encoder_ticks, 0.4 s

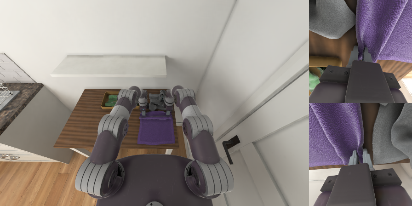R joints -8 76 5 59 1 44 -82, 555 -117 17, -8 0 -100, 100 0 -8, 18. L joints -11 76 7 57 1 46 -80, 550 91 18, -9 1 -100, -100 1 9, 17. Torso joints 816. Base. Head 0 52. Camera 18 0 845, 61 0 -79, 0 -100 0
1956,2913,2108,2718,2057,2551,1112,18,1923,2912,2126,2691,2058,2572,1137,17,816,0,0,2048,2049,2640

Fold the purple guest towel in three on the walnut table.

1957,2913,2110,2720,2057,2546,1111,17,1923,2912,2127,2692,2058,2568,1137,16,816,0,0,2048,2049,2640
